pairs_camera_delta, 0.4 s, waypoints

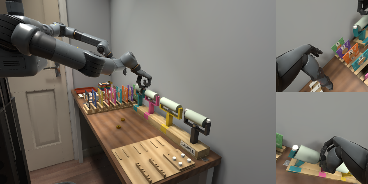R 42 -21 1134, 0 95 30, 98 -6 21, 0, tips 16 40 105, 24 49 106, 6 45 64, -14 43 57. L -158 -140 1371, -1 96 29, -95 8 -30, 96, tips 17 13 122, 29 -106 123, 6 -107 125, -18 -107 121. Base. Camera 476, 2 -96 -29

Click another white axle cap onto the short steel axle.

R: position x=-1 y=+23 z=+8 rotation rx=-0.6 ry=-0.2 rz=+0.7 thumb thumb_x=+3 thumb_y=+6 thumb_z=-1 index index_x=+0 index_y=-6 index_z=-2 middle middle_x=+0 middle_y=+0 middle_z=+1 ring ring_x=+0 ring_y=+0 ring_z=+0 | L: position x=+3 y=+2 z=+2 rotation rx=-0.1 ry=-0.1 rz=+0.2 | base forward=+0 left=+0 turn_left=+0.0
